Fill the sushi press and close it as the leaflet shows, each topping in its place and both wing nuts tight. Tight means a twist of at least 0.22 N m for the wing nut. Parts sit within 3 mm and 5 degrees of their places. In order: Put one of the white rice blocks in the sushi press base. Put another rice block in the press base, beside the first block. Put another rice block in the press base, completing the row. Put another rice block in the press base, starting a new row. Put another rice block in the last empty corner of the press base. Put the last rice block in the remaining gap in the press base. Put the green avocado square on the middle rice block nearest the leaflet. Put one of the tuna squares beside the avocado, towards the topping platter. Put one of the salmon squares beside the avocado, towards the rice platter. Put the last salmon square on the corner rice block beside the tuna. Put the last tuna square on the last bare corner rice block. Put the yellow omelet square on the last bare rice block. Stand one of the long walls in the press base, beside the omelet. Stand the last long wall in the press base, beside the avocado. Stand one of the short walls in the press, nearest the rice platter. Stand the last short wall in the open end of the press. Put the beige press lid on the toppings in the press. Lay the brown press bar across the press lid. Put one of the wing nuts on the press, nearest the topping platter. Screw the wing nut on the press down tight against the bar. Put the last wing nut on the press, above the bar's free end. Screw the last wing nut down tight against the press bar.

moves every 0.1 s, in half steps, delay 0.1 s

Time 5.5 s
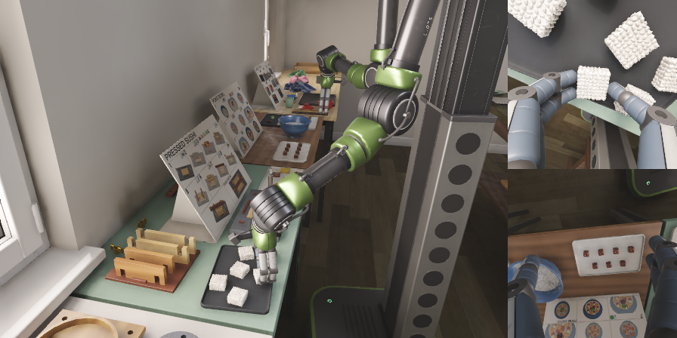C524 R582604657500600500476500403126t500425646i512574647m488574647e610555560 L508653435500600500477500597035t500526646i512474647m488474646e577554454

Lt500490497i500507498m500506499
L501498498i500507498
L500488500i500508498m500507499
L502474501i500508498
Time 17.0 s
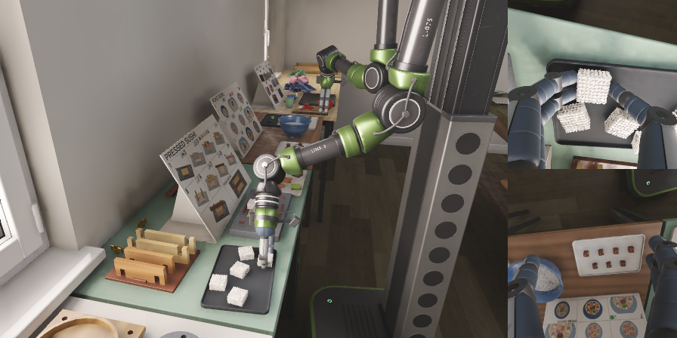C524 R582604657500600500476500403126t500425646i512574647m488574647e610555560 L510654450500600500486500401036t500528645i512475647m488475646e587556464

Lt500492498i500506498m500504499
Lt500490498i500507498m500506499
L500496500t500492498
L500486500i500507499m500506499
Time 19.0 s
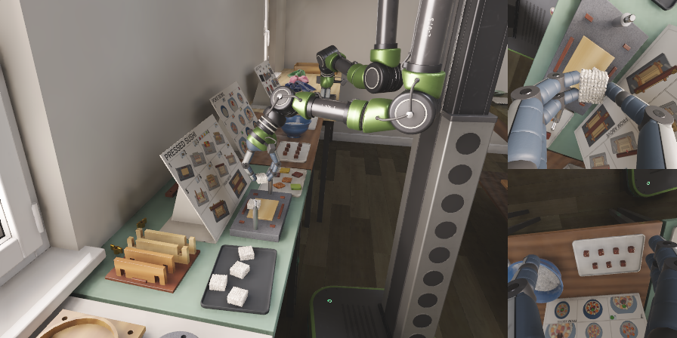C524 R582604657500600500476500403126t500425646i512574647m488574647e610555560 L507620511500600499401500487027t500523645i512479646m488478646e595556464

L500602584503570499500
L502608543504550500500
L503592518504534500500
L503562507
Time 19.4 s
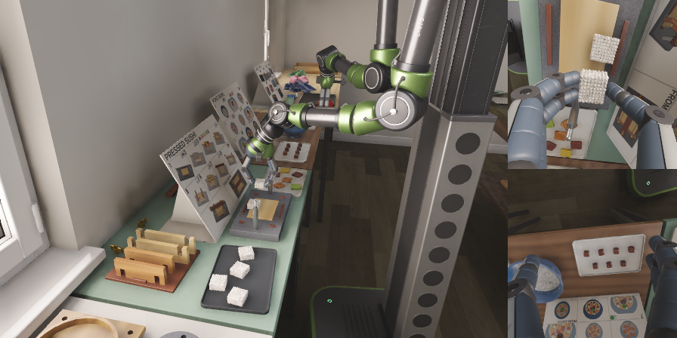C524 R582605657500600500476500403126t500425646i512574647m488574647e610555560 L507635522501600499402501519027t500523645i512479646m488478646e590556468

L502536501502510501500
L503518499
hold
hold
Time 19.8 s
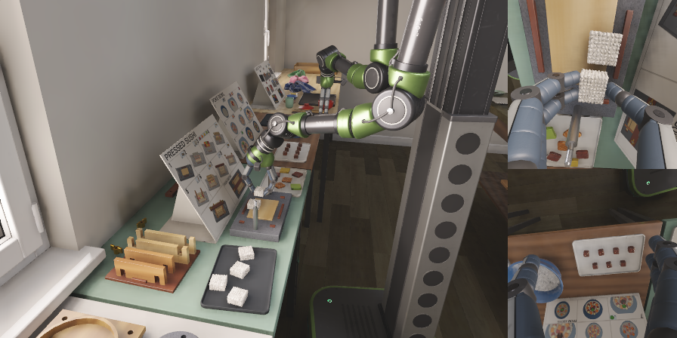C524 R582605657500600500476500403126t500425646i512574647m488574647e610555560 L507640522500600500403500523027t500523645i512479646m488478646e589556468

hold
hold
L501516498502500501500
L502534497
L501538498
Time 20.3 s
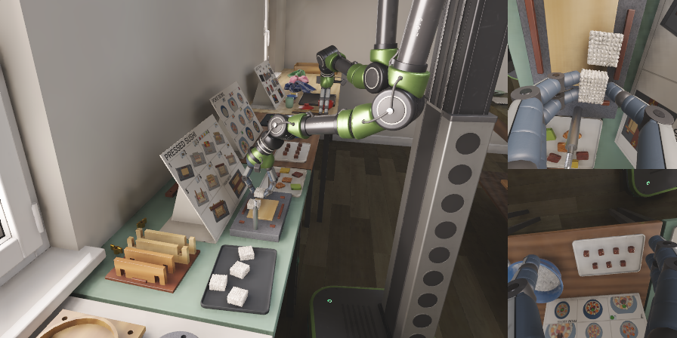C524 R582605657500600500476500403126t500425646i512574647m488574647e610555560 L507642522500600500403500524027t500523645i512479646m488478646e589556469

L503534499
hold
L503510499
hold
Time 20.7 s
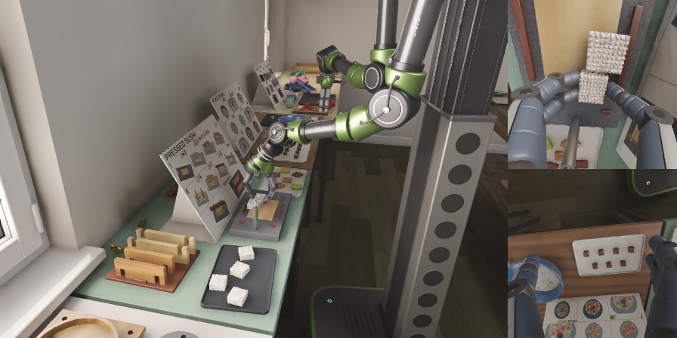C524 R582605657500600500476500403126t500425646i512574647m488574647e610555560 L507647522500600500403500524027t500523645i512479646m488478646e587555470

hold
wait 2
Lt500495499i500505499
Lt500498500i500502500m500502500
Lt500501500i500499500m500499500
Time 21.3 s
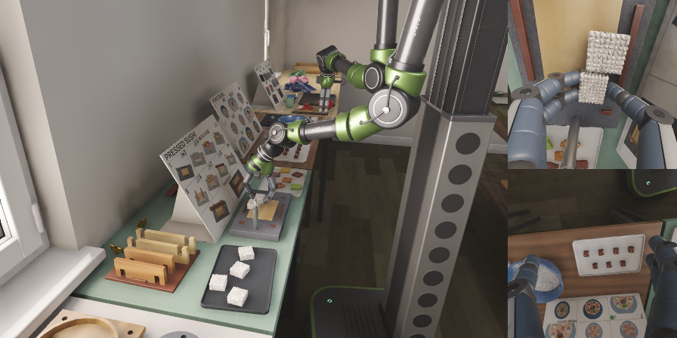C524 R582605657500600500476500403126t500425646i512574647m488574647e610555560 L507647522500600500403500524027t500523645i512479646m488478646e587555470

Lt500502500i500498500m500497500
Lt500503500i500496500m500496500
Lt500504500i500495500m500495500
Lt500509500i500491500m500492500
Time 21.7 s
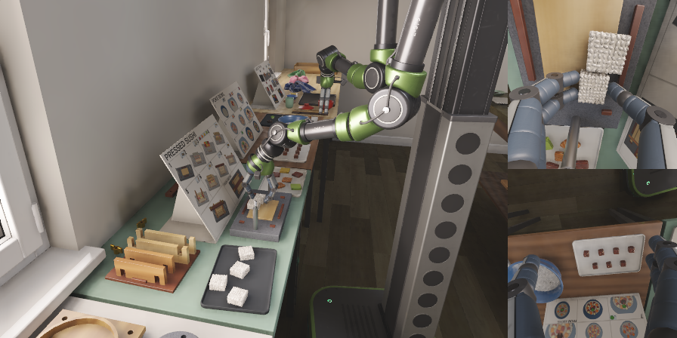C524 R582605657500600500476500403126t500425646i512574647m488574647e610555560 L507647522500600500403500524033t500526645i512476646m488475646e587555470

hold
Lt500505500m500495500
hold
Li500499500
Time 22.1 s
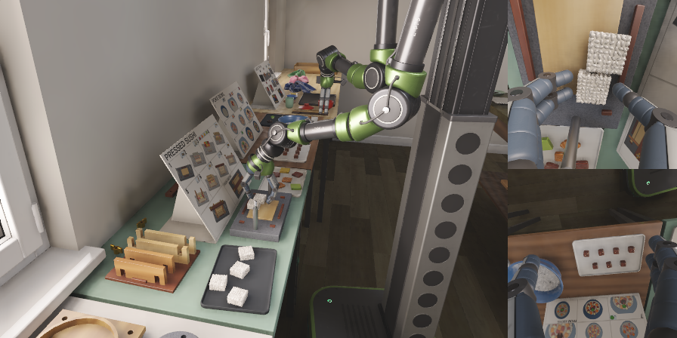C524 R582605657500600500476500403126t500425646i512574647m488574647e610555560 L507647522500600500403500524049t500534645i512468647m488467646e587555470

hold
L501496498
L501480498
L502458497500498500500
L502434489500494500500
L502414473500488500500
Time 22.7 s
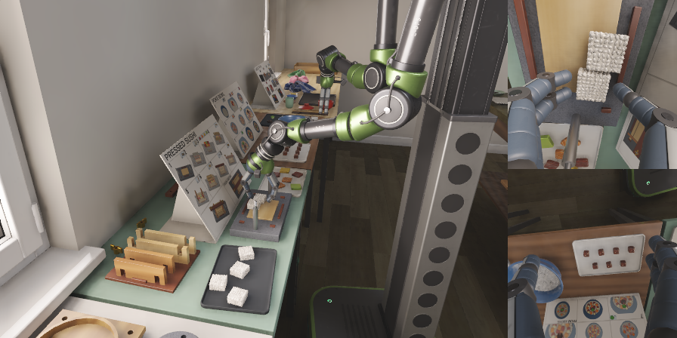C524 R582605657500600500476500403126t500425646i512574647m488574647e610555560 L507643522500600500403500523049t500534645i512468647m488467646e589556468

L503408434500478500500
L505410393500470500500
L504424355500464500500
L503438333500462500500
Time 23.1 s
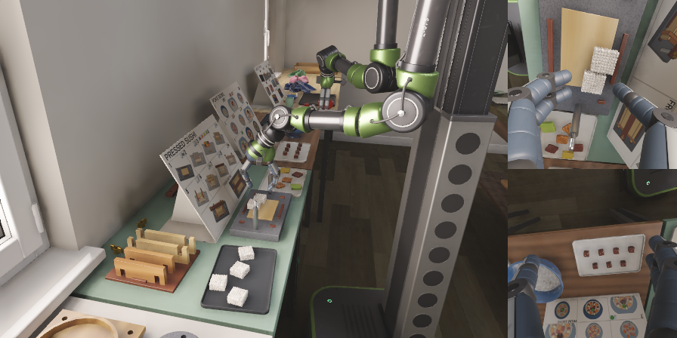C524 R582605657500600500476500403126t500425646i512574647m488574647e610555560 L507629511500600501401500511049t500534645i512468647m488467646e598556462

L505450323498460499500
L506458318498460499500
L504472317498458499500
L504494324497458501500
